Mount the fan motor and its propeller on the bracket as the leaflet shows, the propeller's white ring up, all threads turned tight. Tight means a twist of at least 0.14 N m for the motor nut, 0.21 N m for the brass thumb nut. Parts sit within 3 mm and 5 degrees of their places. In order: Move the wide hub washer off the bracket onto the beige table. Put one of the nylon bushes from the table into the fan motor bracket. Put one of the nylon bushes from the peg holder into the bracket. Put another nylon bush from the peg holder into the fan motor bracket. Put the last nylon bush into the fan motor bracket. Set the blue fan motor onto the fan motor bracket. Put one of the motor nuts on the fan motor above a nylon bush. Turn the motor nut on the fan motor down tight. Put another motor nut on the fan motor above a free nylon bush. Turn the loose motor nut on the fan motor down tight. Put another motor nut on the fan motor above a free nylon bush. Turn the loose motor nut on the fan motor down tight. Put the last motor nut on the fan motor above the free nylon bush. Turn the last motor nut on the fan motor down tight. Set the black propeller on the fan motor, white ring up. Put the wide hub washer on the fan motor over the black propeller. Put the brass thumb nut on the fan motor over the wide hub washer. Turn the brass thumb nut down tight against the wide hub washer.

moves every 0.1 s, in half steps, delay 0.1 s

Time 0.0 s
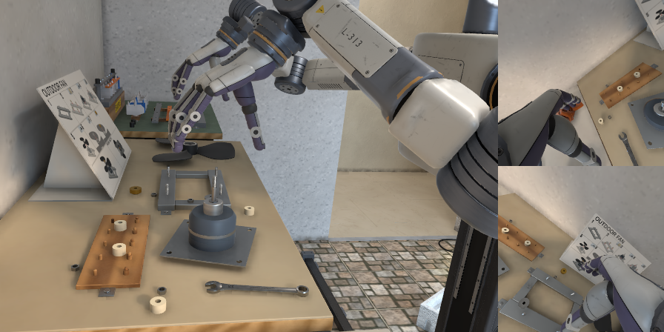C518 R474539509500600500401500486096t515488623i521606624m504606625r487607622l472604602e537529575 L490538400500600500599500514096t515512623i521394624m504394625r487393622l472396602e560527343

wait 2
R500500497497500500500
R501500493491500498500
R504500487487502494500
R505500483481502491500e503502503
R506498478476504491500e504500504
R509496476470504489500e509498511
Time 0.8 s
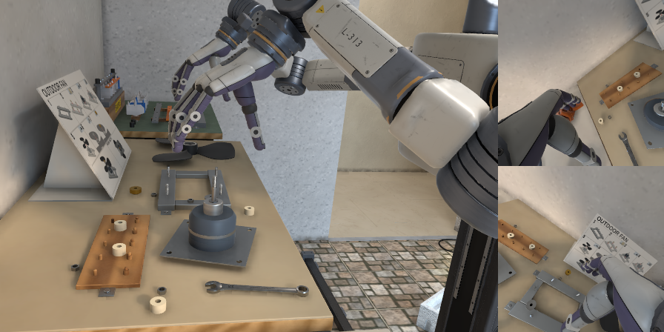C518 R475539505504599490401503487096t515488623i521606624m504606625r487607622l472604602e537530576 L490538400500600500599500514096t515512623i521394624m504394625r487393622l472396602e560527343

R511492470462506485500e509500511
R513486465457508482500e507504507
R512480463452510478500e509506508
R514472461448510474500e510506509
R512462463442512472500e512506511
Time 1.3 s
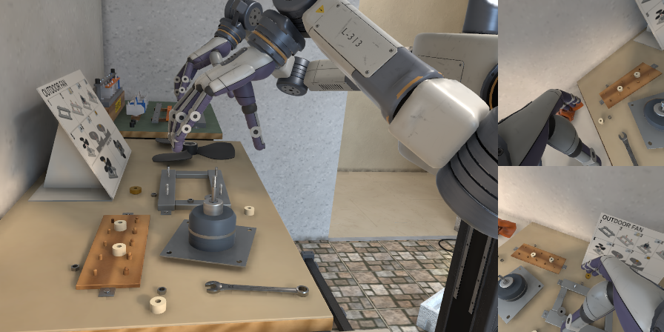C518 R478535496516588456401514491096t515488623i521606624m504606625r487607622l472604602e539531578 L490538400500600500599500514096t515512623i521394624m504394625r487393622l472396602e560527343

R512450463436514466500e513506512
R511438467432516462500e515506513
R507426474429518457500e515506513
R505416483426520451500e516504515
R502418486424518441500e513510509
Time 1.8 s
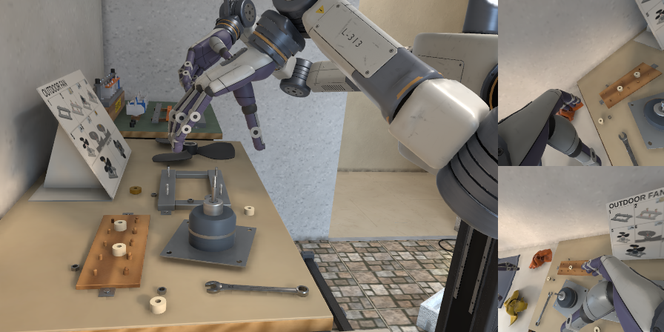C518 R481521487528550418407535490096t515488623i521606624m504606625r487607622l472604602e542532580 L490538400500600500599500514096t515512623i521394624m504394625r487393622l472396602e560527343

R505436480429512432500e510510507
R507466469436506422500e506510503
R507488460439502412500e501510499
R500500459440500402500e498518493
R487506467444500398500e498518493
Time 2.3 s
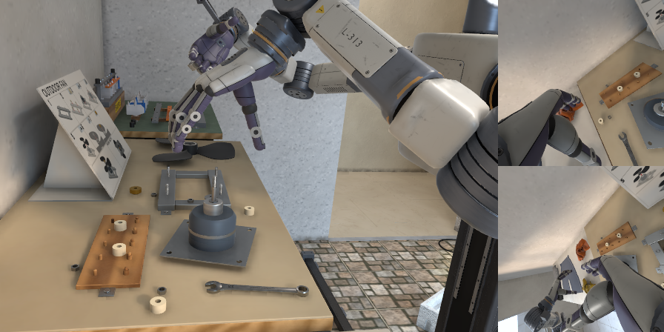C518 R482505479523471407445575463096t515488623i521606624m504606625r487607622l472604602e544535581 L490538400500600500599500514096t515512623i521394624m504394625r487393622l472396602e560527343

R473516476448502391500e500516494
R461530483449504383500e500516494
R451544491451506379500e501516496
R445544501452510383500e504508501
R443512521454520402500e508486512
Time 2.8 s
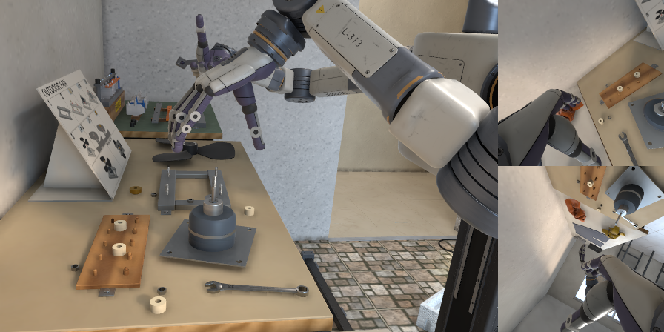C518 R471510475468434432518567428096t515488623i521606624m504606625r487607622l472604602e544539580 L490538400500600500599500514096t515512623i521394624m504394625r487393622l472396602e560527343

R448464548461532427500e517464526
R455434570468542443500e527446538
R466432582472544447500e533444538
R474452585473542440500
R481468580469538431500e532452530
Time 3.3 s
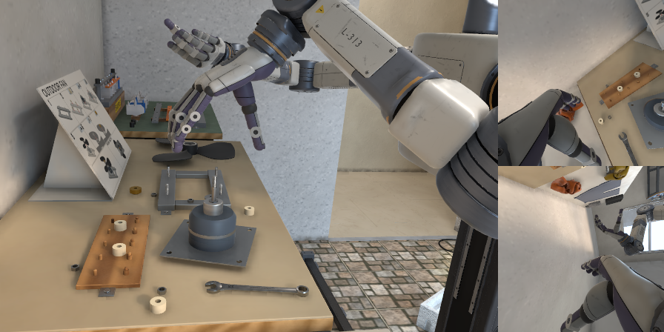C518 R459502489421449465522529407096t515488623i521606624m504606625r487607622l472604602e549530586 L490538400500600500599500514096t515512623i521394624m504394625r487393622l472396602e560527343

R488478573460532423500
R496490558452528416500
R502494540445526412500
R505500518441524416500
R504502504441524425500
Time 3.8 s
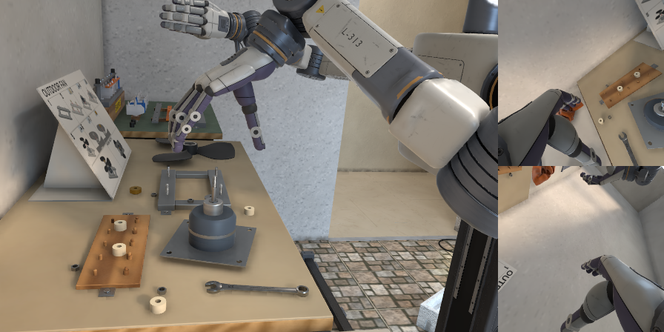C518 R456499506400505499500486401096t515488623i521606624m504606625r487607622l472604602e554520591 L490538400500600500599500514096t515512623i521394624m504394625r487393622l472396602e560527343

R506506500443526432500
R509514505447530433500
R514532518453534433500
R518550530462536432500
R522560539470538438500
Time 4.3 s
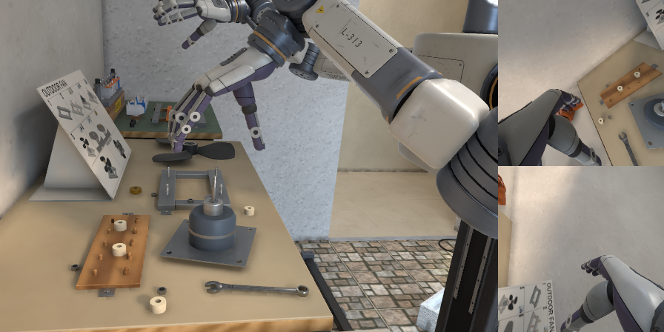C518 R459506509426567504454453425096t515488623i521606624m504606625r487607622l472604602e548519587 L490538400500600500599500514096t515512623i521394624m504394625r487393622l472396602e560527343

R526560540475538442500e500504500
R530556538479536446500e499510499
R531550534484534450500
R531542531487532455500
R531536528487532461500
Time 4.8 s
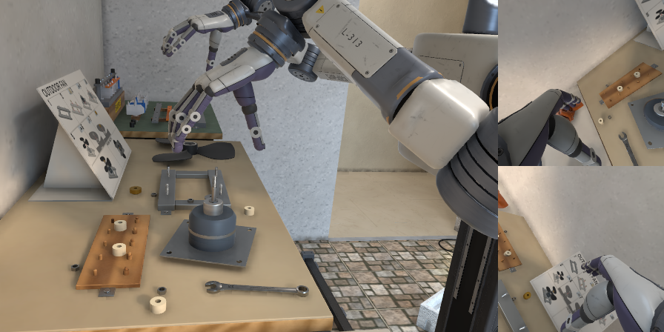C518 R468521518466594504416472453096t515488623i521606624m504606625r487607622l472604602e548520587 L490538400500600500599500514096t515512623i521394624m504394625r487393622l472396602e560527343

R531530525490528466500e500506500
R529524521493524472500
R525520517496520475500
R520514513496518478500
R517512511496514483500
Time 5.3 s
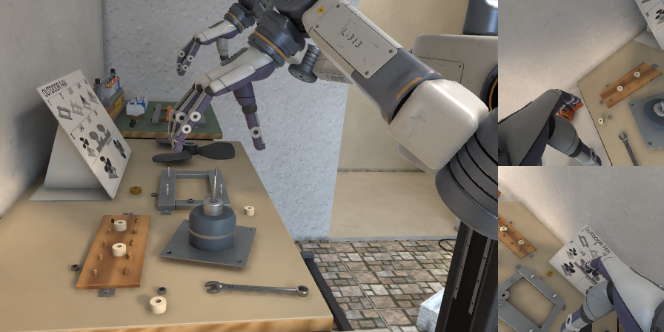C518 R476528524492600501404493475096t515488623i521606624m504606625r487607622l472604602e548521587 L490538400500600500599500514096t515512623i521394624m504394625r487393622l472396602e560527343

R515508508497510489500
R509506505498506493500
hold
R500500500501502499500
R500500500
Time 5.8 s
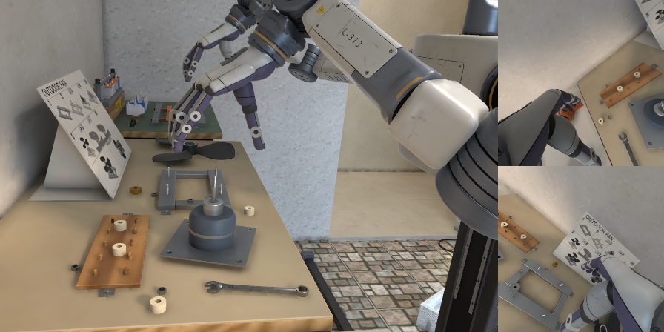C518 R479530525500600500402500481096t515488623i521606624m504606625r487607622l472604602e549521587 L490538400500600500599500514096t515512623i521394624m504394625r487393622l472396602e560527343

hold
hold
hold
Ri499500500m500491500r500498500
Ri497500500m500470494r500475500l501490505
Ri495500500m501447474r501445484l504460505
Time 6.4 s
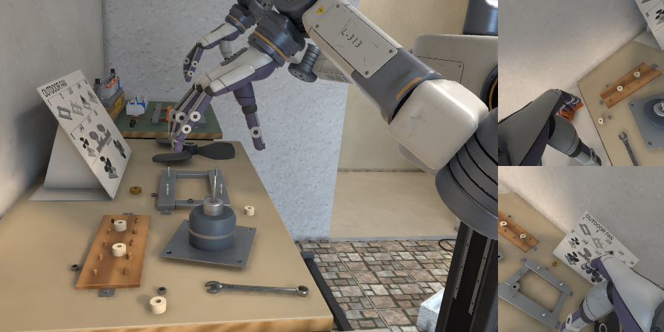C518 R479530525500600500402500482096t515488623i520606624m504595625r487601622l472603603e548521587 L490538400500600500599500514096t515512623i521394624m504394625r487393622l472396602e560527343

Ri495500500m502448453r502440459l507437484
Rm502468456r502460446l506447458
Rl502474457
Rm501499492l501496471
Rm500500498l500501489
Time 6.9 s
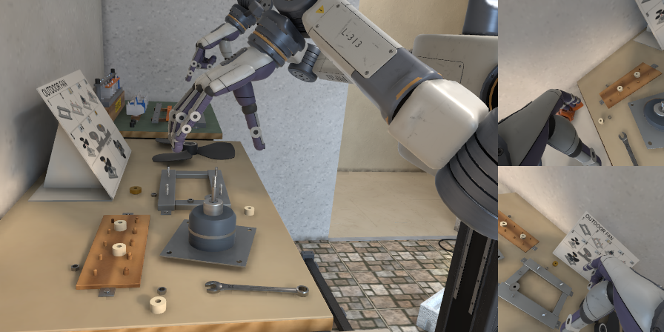C518 R479530525500600500402500482072t515488623i515605624m506544575r490540568l478539565e548521587 L490538400500600500599500514096t515512623i521394624m504394625r487393622l472396602e560527343

Rr500500498
Rl501500498
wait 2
R503500481t500509502i500485502
R507500460501502499500t500512501i500483498
R508500434500504497500t500511501i500485496
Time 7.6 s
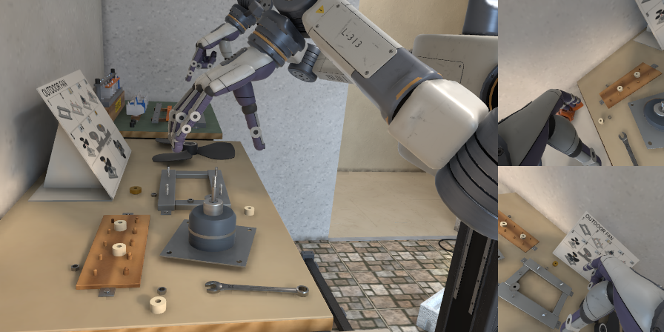C518 R479530524500600500402500482069t515489623i515603624m506544575r490540566l479539560e548521587 L490538400500600500599500514096t515512623i521394624m504394625r487393622l472396602e560527343

R509504422501506496500t500510498i500488485
R510526417501506496500t500510493i501488485
R512554424501506496500t500512486i501489488
R509584446501506496500t501511484i501497495
R505602464500506494500t501510488i500498499
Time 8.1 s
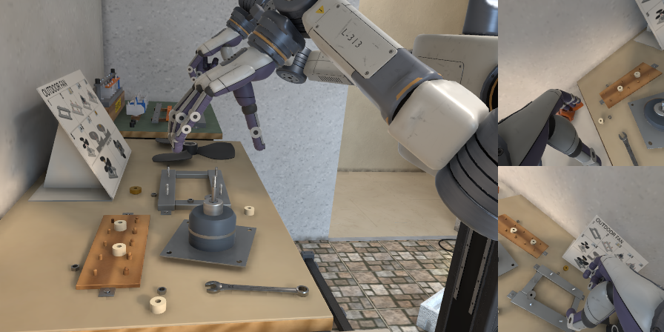C518 R482536505503600501401503487034t516511615i516576608m506544575r490540566l479539560e536524576 L490538400500600500599500514096t515512623i521394624m504394625r487393622l472396602e560527343

R503612476500506494500t500509500i502491498m500500498r500500499l500500499
R503614479500508494500t499500501i500498500m500500499r501500500l500501500
R502614480501508496500t500507497i501495498l500500499
R502612480501506496500t502518490i502488495m500500498r500500498l500501498
R503612481501506496500t500499497i499503501m500500501r500500501l501500500
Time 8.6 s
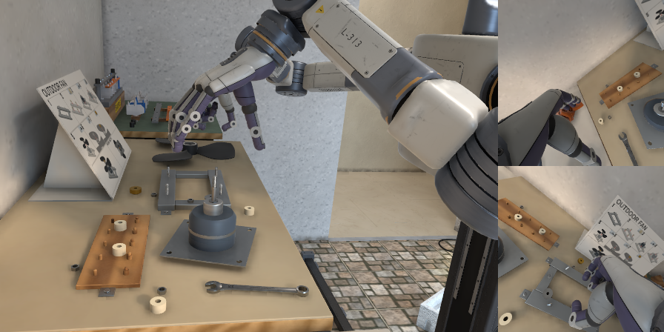C518 R482561499508600501401508492024t516519609i517571607m506544573r490540566l479539559e537534574 L490538400500600500599500514096t515512623i521394624m504394625r487393622l472396602e560527343

R502604483501506496500t500494500l500500501
R502592486500506497500
R501578487500506497500t500496501e504526490
R501558490i500501500
R501540493501502499500
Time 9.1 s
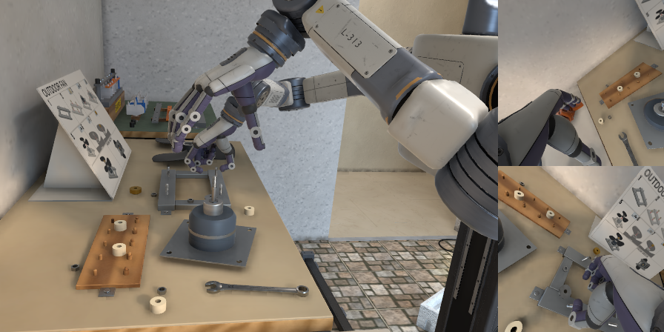C518 R483586495511599501401511497025t516519606i516574608m506544574r490540566l478539560e538544571 L490538400500600500599500514096t515512623i521394624m504394625r487393622l472396602e560527343

R500522497
hold
R500500500
hold
hold
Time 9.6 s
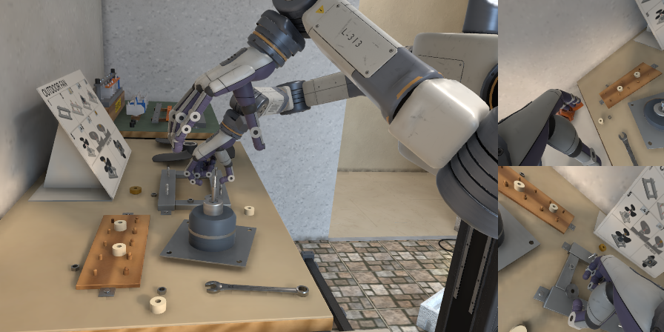C518 R483591494512599501401512498025t517519606i516574608m506544574r490540566l478539560e538546570 L490538400500600500599500514096t515512623i521394624m504394625r487393622l472396602e560527343

R500514500
R501528501
R501540501
R500538500
R500532500
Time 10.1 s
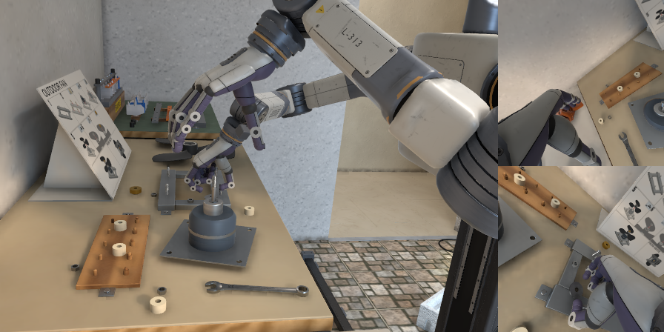C518 R483596495512599502401512498025t517519606i516574608m506544574r490540566l478539560e539548570 L490538400500600500599500514096t515512623i521394624m504394625r487393622l472396602e560527343

R500524500
hold
R500504500
hold
Rt500504500i500495500
hold
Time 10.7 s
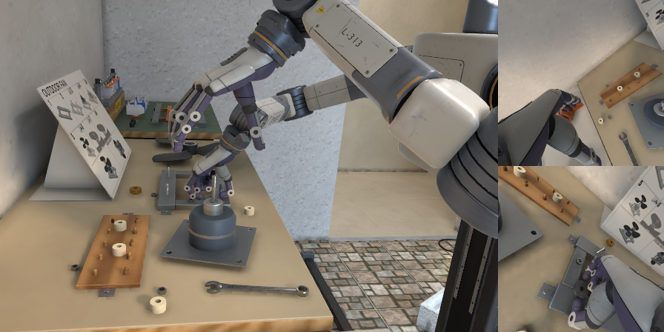C518 R483600495512599502401512498025t517519606i516574608m506544574r490540566l478539560e539550570 L490538400500600500599500514096t515512623i521394624m504394625r487393622l472396602e560527343

Ri500495500
Ri501495500
Rt501503500i501495500
Ri501495500
Ri500497500
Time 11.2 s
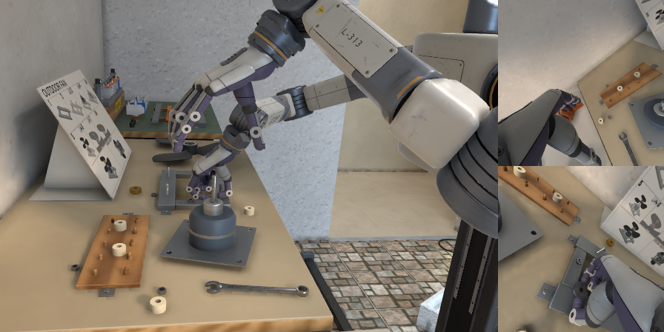C518 R483600495512599502401512498016t517524607i518566608m506544574r490540566l478539560e539550570 L490538400500600500599500514096t515512623i521394624m504394625r487393622l472396602e560527343

Rt500502499i500497498m500500499r500500499l500500499
Ri500497498m500500497r500500497l501500498
Rt500504499i501495498l501500497
Rm500500497r500500497
Rm500500498l500501498
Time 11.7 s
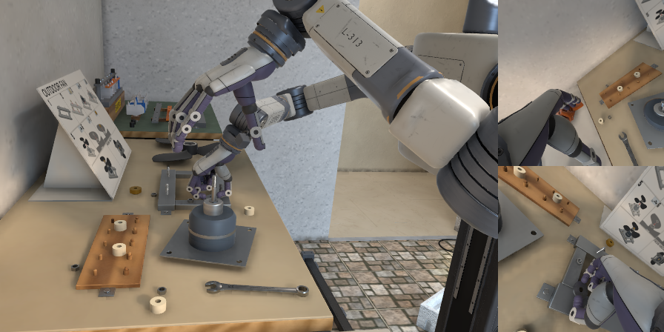C518 R483600495512599501401512498014t517526607i518565608m506544571r490540563l479539557e539550570 L490538400500600500599500514096t515512623i521394624m504394625r487393622l472396602e560527343

Rm500500498r499501498
hold
hold
R501490499
R504478496
R515472481500500503500
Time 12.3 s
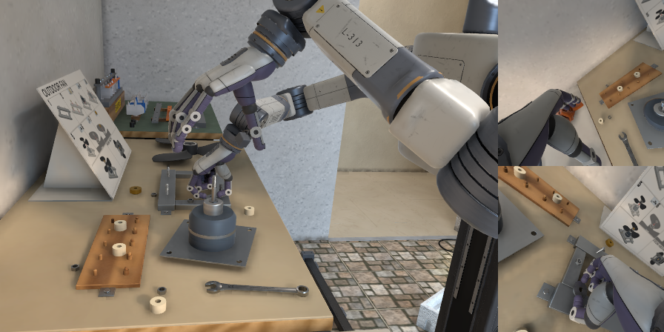C518 R484598494512599502401512498014t517526607i518566608m506544569r490541562l479540556e539549570 L490538400500600500599500514096t515512623i521394624m504394625r487393622l472396602e560527343

R531474463500500506500
R550484443499500507500
R561494431499500507500e480518460
R566504422499500507500
R563506425499500510500
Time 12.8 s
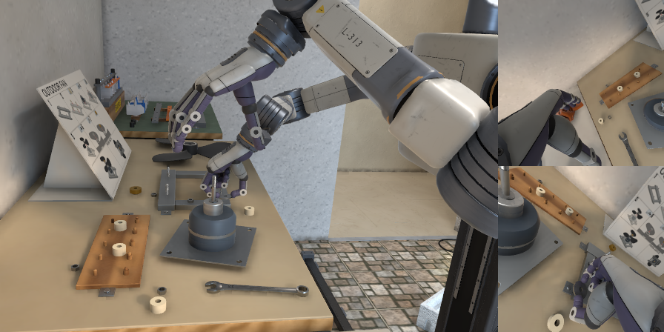C518 R495595480506600501400506498014t517526607i518566608m506544569r490541562l479540556e535552562 L490538400500600500599500514096t515512623i521394624m504394625r487393622l472396602e560527343

R555518437499500510500
R540528453499500507500
R526534472
R511532488500500503500
R503520497
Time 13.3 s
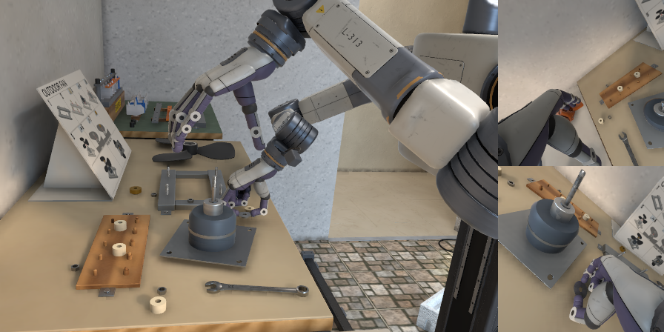C518 R504601470501600501400501498014t517526607i518566608m506544569r490541562l479540556e534560554 L490538400500600500599500514096t515512623i521394624m504394625r487393622l472396602e560527343

hold
R500500500
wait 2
R500502500
R500504500
R500508500
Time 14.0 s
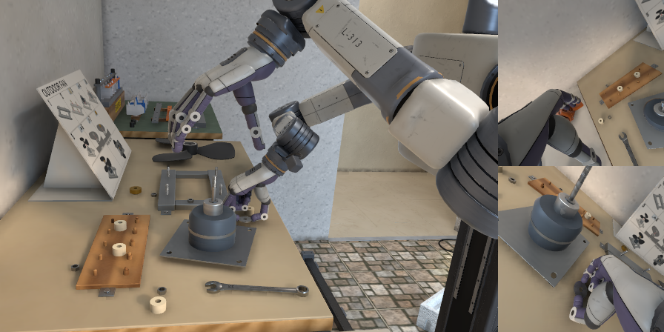C518 R504602470500600501400500498014t517526607i518566608m506544569r490541562l479540556e535560553 L490538400500600500599500514096t515512623i521394624m504394625r487393622l472396602e560527343

R500508500497502500500
R500508500
R500508500500500500500
hold
R500500500500500500500
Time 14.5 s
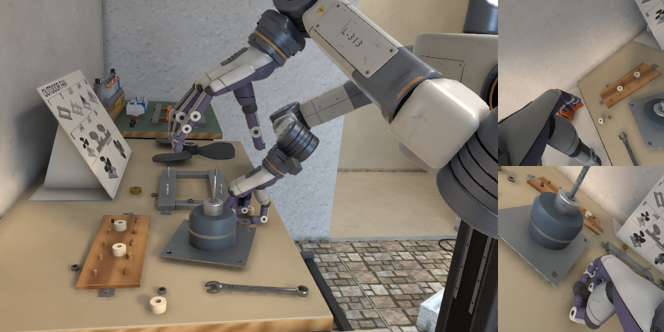C518 R504604470500600500400500499014t517526607i518566608m506544569r490541562l479540556e535561554 L491538400500600500599500514096t515512623i521394624m504394625r487393622l472396602e560527343

hold
hold
hold
hold
R500500500
Rt499501499i500497499
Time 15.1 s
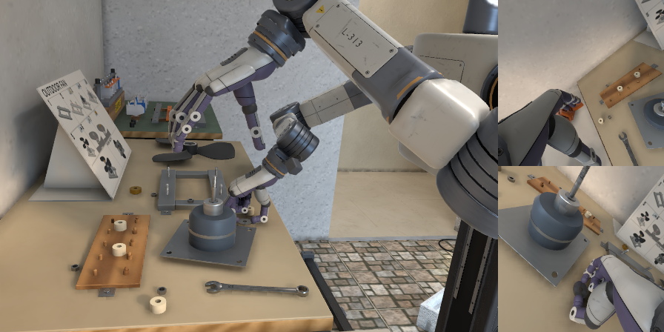C518 R504604470500600500400500499014t517526607i518566608m506544569r490541562l479540556e535561554 L490538400500600500599500514096t515512623i521394624m504394625r487393622l472396602e560527343

Rt500501500i500499500
Rt500498500i500502500
Rt500495501i500505500
Rt499492501i499508500m500500501r500500501l500500501
Rt499495500m500500503r500500502l500500502
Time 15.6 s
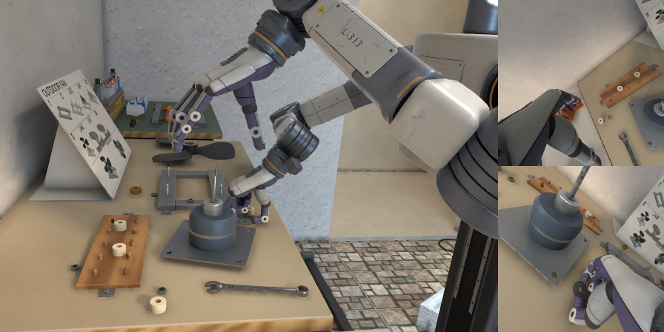C518 R504604470500600500400500499018t517523607i517569608m506544569r490541562l479540556e535561554 L490538400500600500599500514096t515512623i521394624m504394625r487393622l472396602e560527343

Rt499497499m500500504r500499503l500499503
Rr500500502
R500494500t500501499m500500502r500500502
R500482503
R502466507l501500501
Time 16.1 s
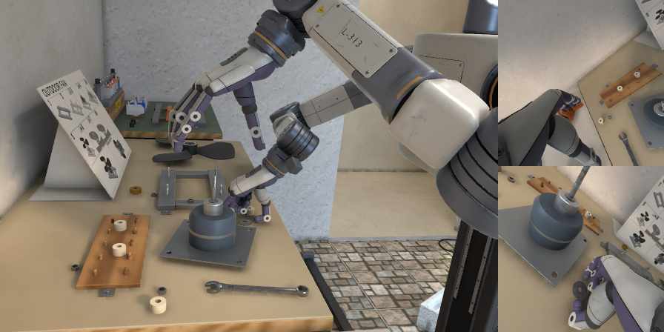C518 R504602470500600499400500499024t516520606i516574608m506544574r490540565l478539559e535561554 L490538400500600500599500514096t515512623i521394624m504394625r487393622l472396602e560527343

R504454517r500500501
R504452522
R505462524
R504476520
hold
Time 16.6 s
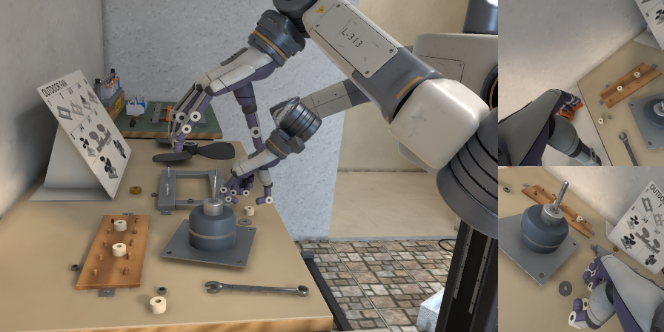C518 R505593474500600499400500499023t516520606i516574608m506544574r490540566l479539560e535557557 L490538400500600500599500514096t515512623i521394624m504394625r487393622l472396602e560527343

hold
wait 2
Rt501498504i499503505
Rt502490513i498513514
Rt501479517i498524516
Rt498471513i500527510
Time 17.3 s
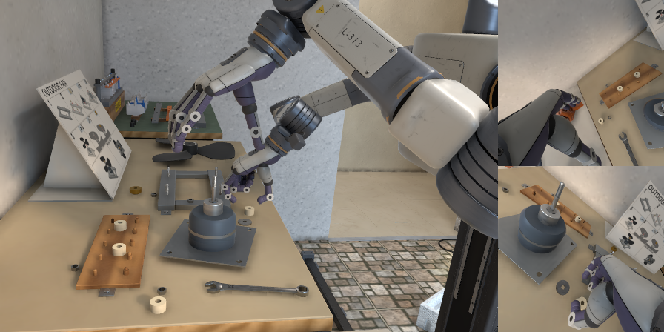C518 R505593475500600500400500499033t518515615i515582618m506544574r490540566l479539560e535557558 L490538400500600500599500514096t515512623i521394624m504394625r487393622l472396602e560527343

Rt498478505
Ri501508499
Rt499495499
hold
hold
R502496510500486500500t500510501i500494502
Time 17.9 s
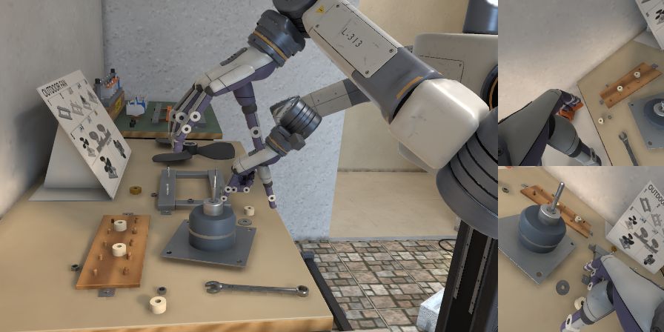C518 R505593475500600499400500499072t515488623i515606624m506544574r490540566l479539560e535557558 L490538400500600500599500514096t515512623i521394624m504394625r487393622l472396602e560527343

R504492520501470499500t500512502i500488502
R505490527500462500500t500515501
R507492528500462500500t500512500i500488500e524464560
R507492525500464500500t500510500i500490500
R505492521500468500500t500511500i500489500
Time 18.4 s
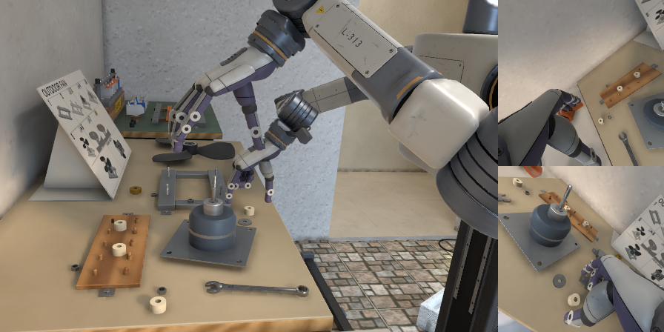C518 R506591480500600500403500474047t515505625i515591626m506544574r490540566l479539560e540550571 L490538400500600500599500514096t515512623i521394624m504394625r487393622l472396602e560527343

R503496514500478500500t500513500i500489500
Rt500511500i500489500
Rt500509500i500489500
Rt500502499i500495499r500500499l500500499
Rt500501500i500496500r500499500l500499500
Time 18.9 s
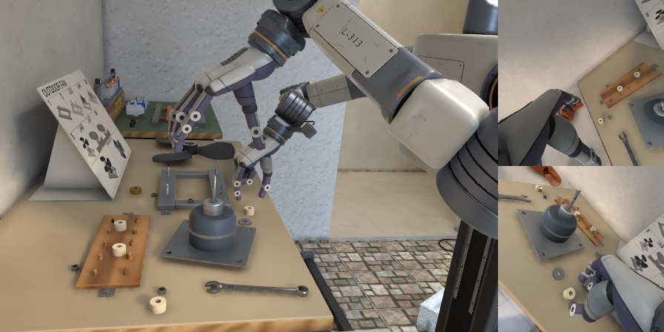C518 R507590482500600500408500462026t515519625i515576626m506544574r490540566l479539560e542548574 L490538400500600500599500514096t515512623i521394624m504394625r487393622l472396602e560527343

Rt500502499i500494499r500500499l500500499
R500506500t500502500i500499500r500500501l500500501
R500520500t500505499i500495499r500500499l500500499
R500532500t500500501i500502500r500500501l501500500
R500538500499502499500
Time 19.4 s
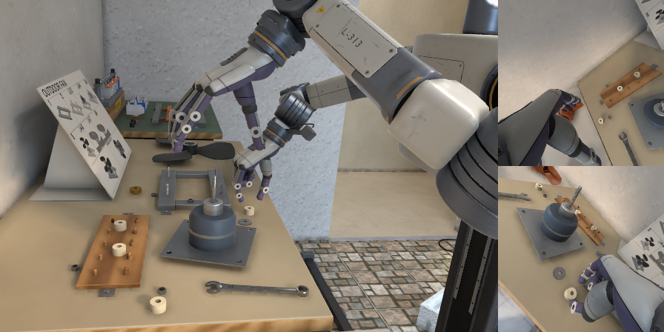C518 R507593482500600500408500462018t515523624i515569625m506544574r490540566l478539559e543549574 L490538400500600500599500514096t515512623i521394624m504394625r487393622l472396602e560527343

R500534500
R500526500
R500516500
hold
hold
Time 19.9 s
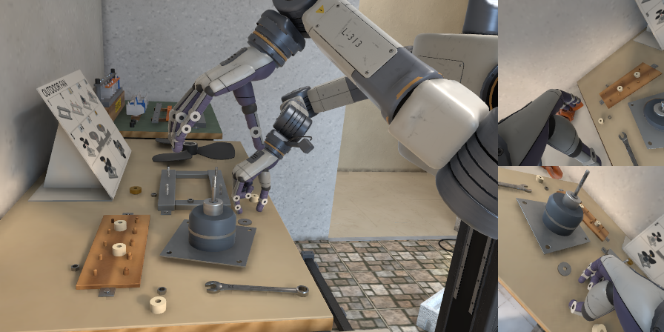C518 R507599482501600500407500463021t515522625i515572625m506544574r490540566l479539559e545551574 L490538400500600500599500514096t515512623i521394624m504394625r487393622l472396602e560527343

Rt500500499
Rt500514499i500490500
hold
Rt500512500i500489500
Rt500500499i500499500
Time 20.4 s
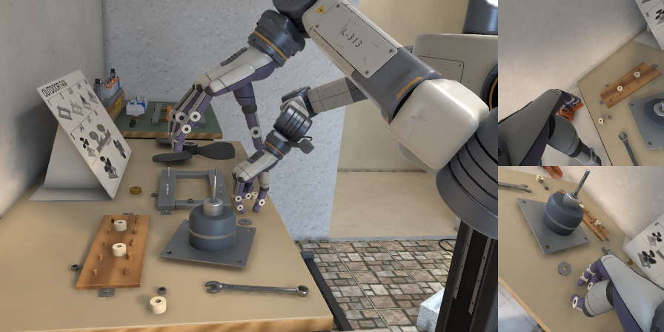C518 R507599482501600500407500463006t515533624i516564625m506544574r490540566l479539559e545551574 L490538400500600500599500514096t515512623i521394624m504394625r487393622l472396602e560527343

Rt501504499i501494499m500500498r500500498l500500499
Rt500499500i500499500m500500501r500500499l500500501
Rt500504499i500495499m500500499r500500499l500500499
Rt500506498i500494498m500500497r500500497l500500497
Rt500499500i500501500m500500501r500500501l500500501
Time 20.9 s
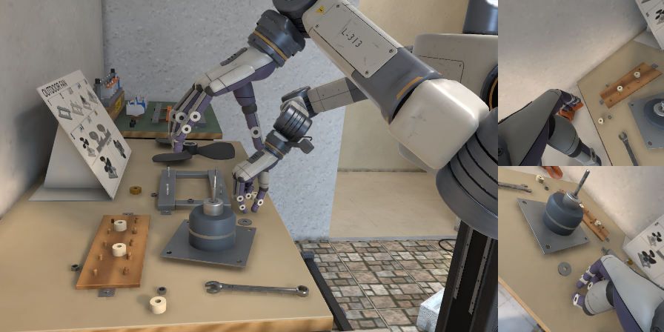C518 R507599482501600500407500463000t515537623i516557624m506544573r490540565l479539558e545551574 L490538400500600500599500514096t515512623i521394624m504394625r487393622l472396602e560527343

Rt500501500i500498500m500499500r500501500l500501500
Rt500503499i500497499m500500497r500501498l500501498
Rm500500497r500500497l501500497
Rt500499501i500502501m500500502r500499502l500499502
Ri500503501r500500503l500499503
